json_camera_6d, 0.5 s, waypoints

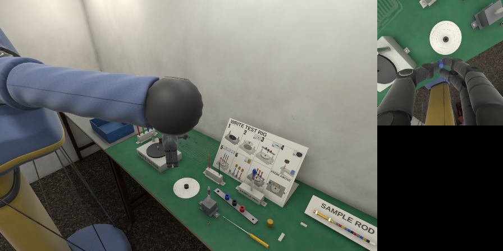R -80 179 1020, 5 85 52, 12 52 -85, 1, tips 0 -13 176, 15 14 179, -15 9 177. Base. Camera 1653, -5 -85 -52
{"arm": {"position": [-0.080, 0.179, 1.020], "rotation": [0.992, -0.100, 0.075, 0.116, 0.515, -0.849], "gripper": 0.001, "thumb": [0.000, -0.013, 0.176], "index": [0.015, 0.014, 0.179], "middle": [-0.015, 0.009, 0.177]}, "base": [0.000, 0.000, 0.000]}

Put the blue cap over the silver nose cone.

{"arm": {"position": [-0.004, 0.185, 0.950], "rotation": [0.813, 0.263, -0.519, -0.579, 0.445, -0.683], "gripper": 0.000, "thumb": [0.000, -0.011, 0.176], "index": [0.015, 0.009, 0.177], "middle": [-0.015, 0.009, 0.177]}, "base": [0.000, 0.000, 0.000]}
